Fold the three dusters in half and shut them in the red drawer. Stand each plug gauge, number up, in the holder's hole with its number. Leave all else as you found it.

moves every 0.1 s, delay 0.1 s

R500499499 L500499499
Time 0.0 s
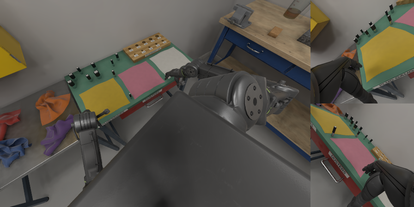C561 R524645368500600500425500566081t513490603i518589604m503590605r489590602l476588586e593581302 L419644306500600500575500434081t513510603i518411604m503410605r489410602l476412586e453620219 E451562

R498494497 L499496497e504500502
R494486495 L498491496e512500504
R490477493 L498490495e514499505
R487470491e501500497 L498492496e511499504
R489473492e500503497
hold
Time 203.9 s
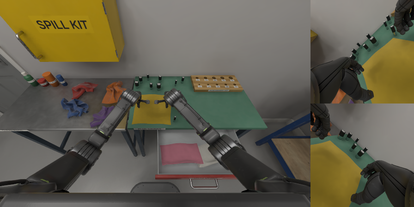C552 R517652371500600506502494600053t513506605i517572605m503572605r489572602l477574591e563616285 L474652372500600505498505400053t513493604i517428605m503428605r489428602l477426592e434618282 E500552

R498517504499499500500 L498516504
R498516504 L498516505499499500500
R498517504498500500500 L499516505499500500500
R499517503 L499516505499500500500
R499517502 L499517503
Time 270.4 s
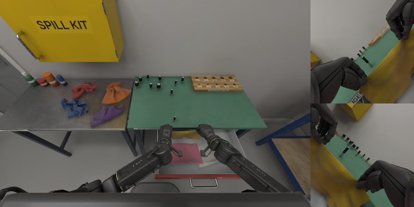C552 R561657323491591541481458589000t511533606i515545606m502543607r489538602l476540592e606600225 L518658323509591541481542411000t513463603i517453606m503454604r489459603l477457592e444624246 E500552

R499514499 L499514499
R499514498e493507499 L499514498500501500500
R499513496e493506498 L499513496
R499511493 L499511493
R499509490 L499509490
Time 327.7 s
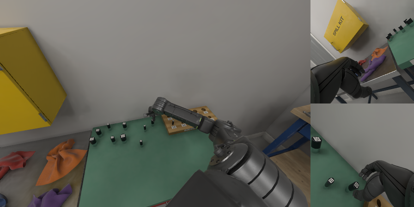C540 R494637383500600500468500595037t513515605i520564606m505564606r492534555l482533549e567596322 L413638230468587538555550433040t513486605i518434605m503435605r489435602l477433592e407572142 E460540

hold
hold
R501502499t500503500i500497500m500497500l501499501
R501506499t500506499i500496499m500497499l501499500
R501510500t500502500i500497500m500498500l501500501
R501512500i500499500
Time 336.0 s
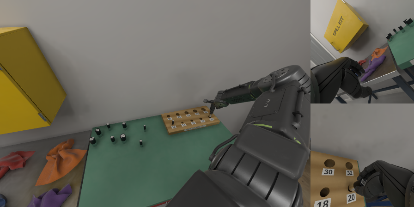C540 R595637397500600499543501590013t513525604i520550606m505552605r491536547l482535543e589542321 L413638230468587538555550433040t513486605i518434605m503435605r489435602l477433592e406571142 E460540

R500503500
R500502499
R500502499
R500502499
R499502499
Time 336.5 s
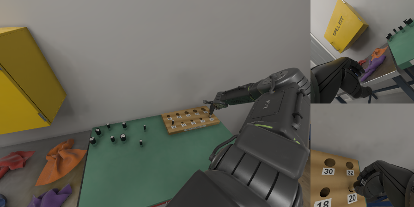C540 R595638397501600499543500590013t513525604i520550606m505552605r491536547l482535543e589544321 L413637230468587538555550433040t513486605i518434605m503435605r489435602l477433592e406571142 E460540

R499503499
R499503499
R500502499
hold
hold
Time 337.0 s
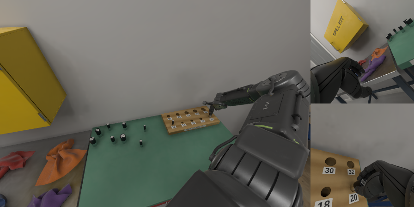C540 R594640397501600499543500590013t513525604i520550606m505552605r491536547l482535543e589545321 L413637230468587538555550433040t513486605i518434605m503435605r489435602l477433592e406571142 E460540

hold
R500500499
R499502499
R499504499
R499505499
R500505499
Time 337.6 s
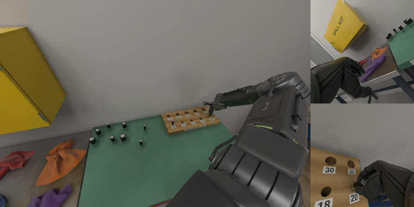C540 R594641397501600499543500590013t513525604i520550606m505552605r491536547l482535543e589546321 L413637230468587538555550433040t513486605i518434605m503435605r489435602l477433592e406571142 E460540

R500505498
R500504499
hold
R500501499
hold
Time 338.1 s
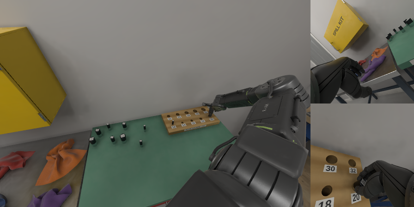C540 R594643397501600499543500590013t513525604i520550606m505552605r491536547l482535543e590549321 L413637230468587538555550433040t513486605i518434605m503435605r489435602l477433592e406571142 E460540

hold
hold
Rt501509497i499495498m500497499
R499499499t500503500i500498500m500499500
Rt500499500i500501500m500501500
Rt500498500i500501500m500501500
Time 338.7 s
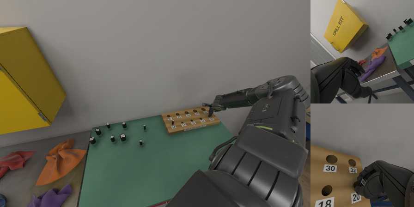C540 R595643397501600500543500590014t513525604i520550606m505552605r491536547l482535543e590549321 L413637230468587538555550433040t513486605i518434605m503435605r489435602l477433592e406571142 E460540

Rt500498500i500502500m500502500
Rt500498500i500502500m500502500
Rt500495500i500507500m500506500r500499501l500500501
Rt500495500i500509500m500507500r500500503
Rr500499504l500498504
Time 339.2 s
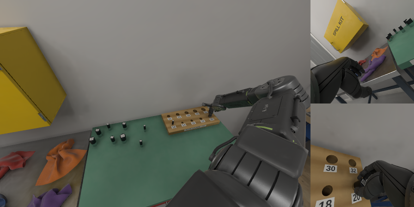C540 R594643397501600500543500590021t513521604i520554606m505556605r491536547l482535543e590549321 L413638230468587538555550433040t513486605i518434605m503435605r489435602l477433592e406571142 E460540

Rr500497504l500499503
Rr500498504l501499505
Rr500499504
Rl501499502
Rl500500501
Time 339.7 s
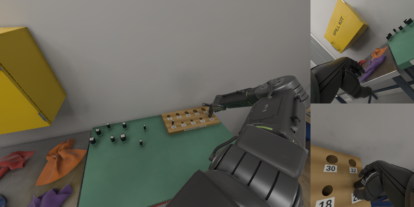C540 R594643397501600500543500590031t513518604i520561606m505561605r491534553l482533548e590549321 L413638230468587538555550433040t513486605i518434605m503435605r489435602l477433592e407571142 E460540

Rr500500501l500500501
Rl500500501
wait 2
R500490499
R500480499
R499471498
R496468498
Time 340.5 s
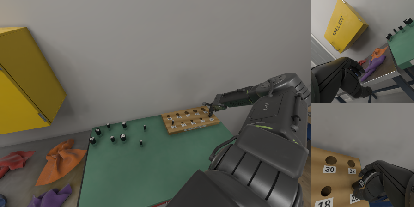C540 R595640397501600500543500590032t513517604i520562606m505561605r491534555l482533550e590547321 L413637230468587538555550433040t513486605i518434605m503435605r489435602l477433592e406571142 E460540

R491471496500498500500
R483477495500496500500
R474485493499493500500
R466491491499492500500
R459496489500490500500
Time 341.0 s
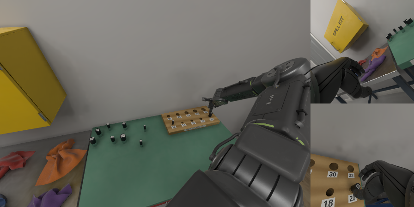C540 R589631396501600500539500592032t513517604i520562606m505561605r491534555l482533550e588537321 L413638230468587538555550433040t513486605i518434605m503435605r489435602l477433592e407571142 E460540

R455497488500490500500
R453498487500489500500
R452499487500489500500e499499501
R450499487500488501500
R449499487500488501500
